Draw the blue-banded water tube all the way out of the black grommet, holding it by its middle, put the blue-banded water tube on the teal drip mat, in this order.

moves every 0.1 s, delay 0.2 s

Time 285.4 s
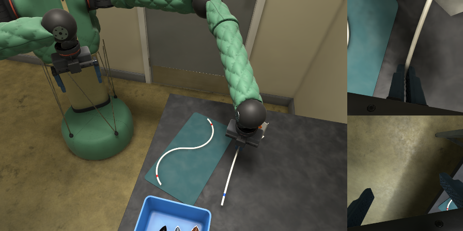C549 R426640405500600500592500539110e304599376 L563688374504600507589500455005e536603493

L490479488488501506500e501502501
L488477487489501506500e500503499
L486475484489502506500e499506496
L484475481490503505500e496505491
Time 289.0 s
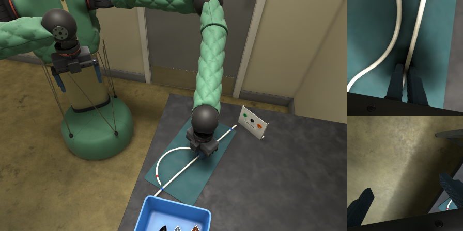C549 R426640405500600500592500539110e304599376 L528699371500600500566500425030e536605493

L499495501
L499489501
L498480501
L498469501
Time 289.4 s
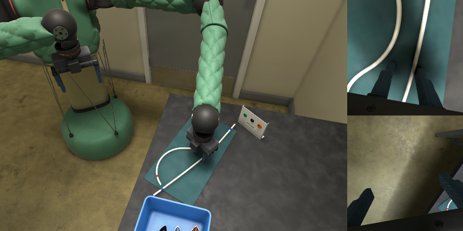C549 R426640405500600500592500539110e304599376 L528698371500600500566500425036e536605493

L497461504500500500534e497487498
L495453507e498483502
L493453510e499484504
L493459511e499487504
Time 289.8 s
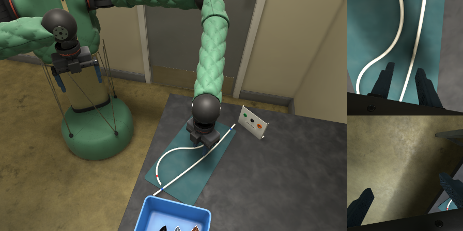C549 R426640405500600500592500539110e304599376 L527683372500600500566500425046e537597497

L494467510
L495478507
L497487504
hold
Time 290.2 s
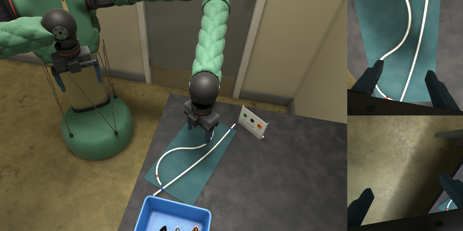C549 R426640406500600500592500539110e304599376 L525669376500600500566499425070e538592502

hold
hold
hold
hold
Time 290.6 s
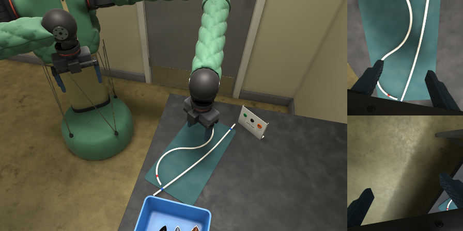C549 R426640405500600500592500539110e304599376 L525668377500600500566500425070e538591502

hold
hold
hold
hold
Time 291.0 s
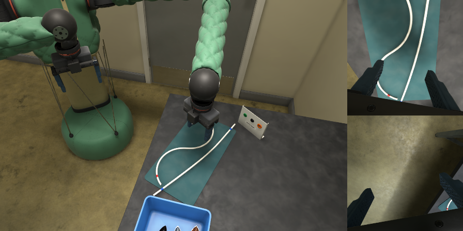C549 R426640405500600500592500539110e304599376 L525668377500600500566500425070e538591502

hold
hold
hold
hold
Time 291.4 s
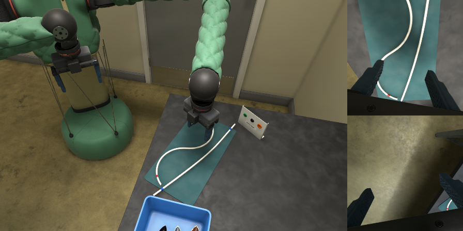C549 R426640405500600500592500539110e304599376 L525668377500600500566500425070e538591502

done
